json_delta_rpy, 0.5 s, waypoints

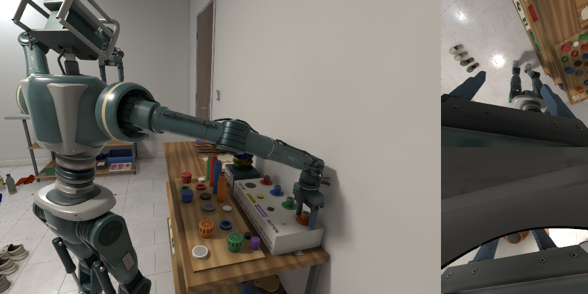R 323 -747 94, 5 -6 -100, -73 -68 0, 63. L 353 221 504, 0 0 -100, 0 -100 0, 110. Base. Camera -439 -755 583, 86 40 -32, 44 -90 5

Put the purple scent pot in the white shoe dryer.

{"right": {"position": {"x": -9.2, "y": 8.0, "z": 20.5}, "rotation": {"roll": 0.2, "pitch": 0.1, "yaw": 0.0}, "grip": 0.58}}
